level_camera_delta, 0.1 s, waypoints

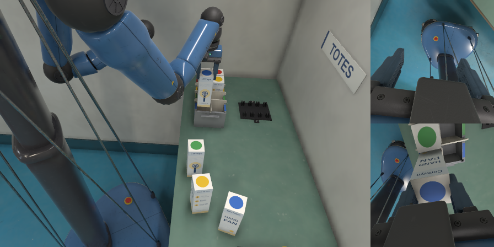R 100 548 835, 0 100 0, 100 0 -7, 55. L -137 607 861, 0 100 0, 44 0 -90, 94. Base. Camera 806, 2 70 71, 100 -3 0

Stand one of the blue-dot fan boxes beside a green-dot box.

R500510500501499500494 L500500499500500500500 B500500500
